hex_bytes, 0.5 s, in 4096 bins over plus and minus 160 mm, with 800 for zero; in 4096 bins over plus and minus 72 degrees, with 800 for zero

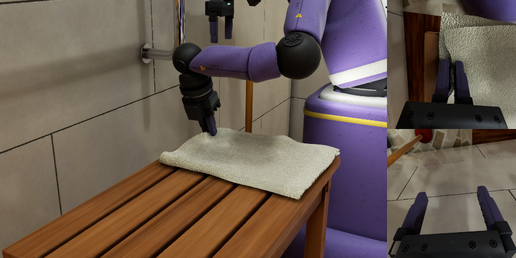R 71 164 1226, 0 100 0, -52 0 -85, 68. L 30 334 969, 24 94 25, 84 -8 -53, 7. Camera 808, -1 32 95, 100 2 0

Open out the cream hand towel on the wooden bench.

8007FF80080080080000078295C5FE8497F9996EE3
